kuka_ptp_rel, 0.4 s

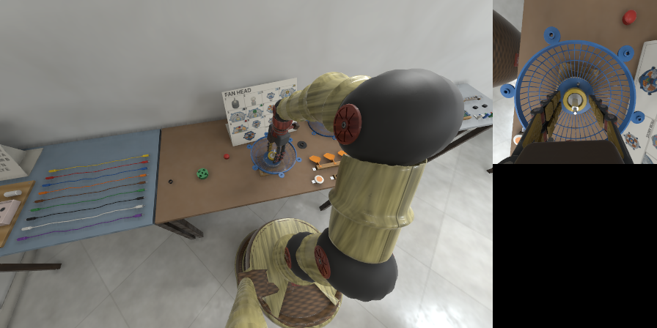R joints 3 -3 29 108 0 45 -112, 483 -23 110, 1 0 -100, 95 31 1, 61. Torso joints 113. Base. Camera 43 181 789, 51 -8 -86, -15 -99 0

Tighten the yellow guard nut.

PTP_REL {A1 0.02, A2 0.00, A3 -0.03, A4 -0.02, A5 -0.05, A6 0.09, A7 0.00}
GRIP(21.0)
